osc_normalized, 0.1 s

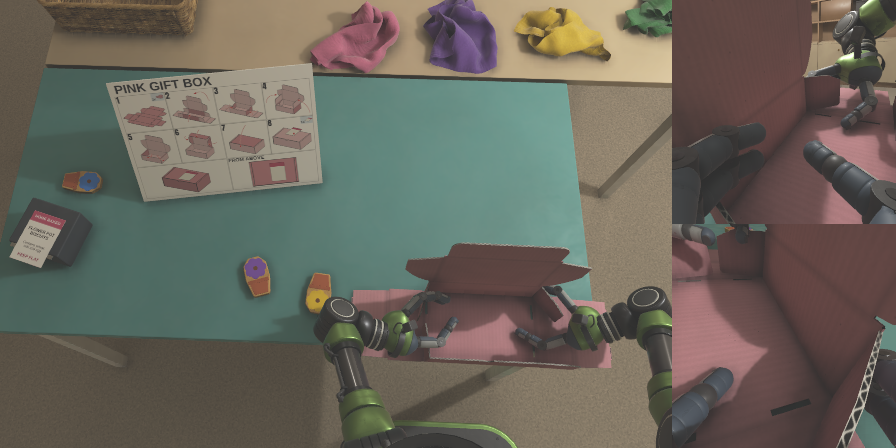R 439 -101 25, 36 84 -42, 93 -30 20, 82, tips 0 -48 146, 12 52 147, -12 51 146. L 419 87 80, 46 -87 -18, -88 -44 -18, 28, tips 0 23 146, 12 -22 146, -12 -22 147. Base. Camera 131 296 1309, 36 2 -93, 4 -100 0

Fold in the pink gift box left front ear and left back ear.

[-0.002, 0.000, 0.001, 0.000, 0.000, 0.000, -0.35, 0.000, 0.000, 0.000, 0.000, 0.000, 0.000, 0.000, 0.000, 0.000, 0.003, -0.018, -0.004, -0.003, -0.005, 0.033, 0.54, 0.000, 0.000, 0.000, 0.000, 0.000, 0.000, 0.000, 0.000, 0.000, 0.000, 0.000, 0.000]
